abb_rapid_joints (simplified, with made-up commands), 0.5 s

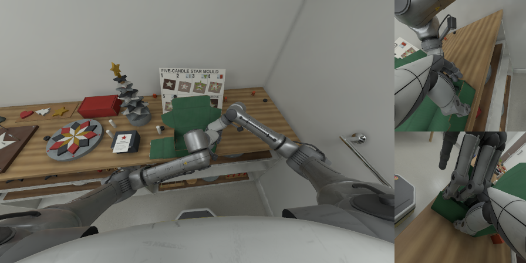R joints 31 36 -39 100 76 -75 -51, 550 -134 29, -1 0 -100, -11 99 0, 7, tips 17 43 134, 25 66 134, 7 66 134, -11 67 131. L joints 29 13 -65 116 7 -80 39, 464 -112 90, 6 -3 -100, -74 67 -6, 68, tips 12 -8 134, 25 -93 136, 7 -91 134, -12 -93 132. Torso joints 843. Base. Head -4 53. Camera 123 -7 693, 59 -4 -80, -8 -100 0
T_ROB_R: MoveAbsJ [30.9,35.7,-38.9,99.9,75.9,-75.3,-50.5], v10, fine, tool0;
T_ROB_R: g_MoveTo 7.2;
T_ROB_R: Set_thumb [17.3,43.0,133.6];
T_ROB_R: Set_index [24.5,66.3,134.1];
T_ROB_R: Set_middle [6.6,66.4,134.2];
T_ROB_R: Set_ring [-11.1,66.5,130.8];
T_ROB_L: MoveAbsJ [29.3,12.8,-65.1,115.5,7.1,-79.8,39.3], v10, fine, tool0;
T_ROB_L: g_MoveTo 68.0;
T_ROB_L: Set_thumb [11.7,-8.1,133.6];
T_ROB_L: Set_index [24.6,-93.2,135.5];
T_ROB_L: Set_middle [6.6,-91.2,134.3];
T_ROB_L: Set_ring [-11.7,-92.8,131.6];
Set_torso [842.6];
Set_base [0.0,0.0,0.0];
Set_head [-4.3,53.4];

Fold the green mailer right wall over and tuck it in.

T_ROB_R: MoveAbsJ [29.8,35.8,-37.2,99.6,78.5,-73.9,-53.0], v20, fine, tool0;
T_ROB_R: g_MoveTo 0.0;
T_ROB_R: Set_thumb [16.4,77.1,116.6];
T_ROB_R: Set_index [22.5,51.8,129.1];
T_ROB_R: Set_middle [5.6,59.0,131.0];
T_ROB_R: Set_ring [-11.1,62.2,129.9];
T_ROB_L: MoveAbsJ [30.1,12.3,-64.2,114.6,10.5,-82.4,39.1], v20, fine, tool0;
T_ROB_L: g_MoveTo 72.3;
T_ROB_L: Set_thumb [11.2,-7.5,133.9];
T_ROB_L: Set_index [24.5,-93.4,135.5];
T_ROB_L: Set_middle [6.3,-99.3,139.5];
T_ROB_L: Set_ring [-12.6,-98.1,131.1];
Set_torso [841.2];
Set_head [-4.2,53.3];
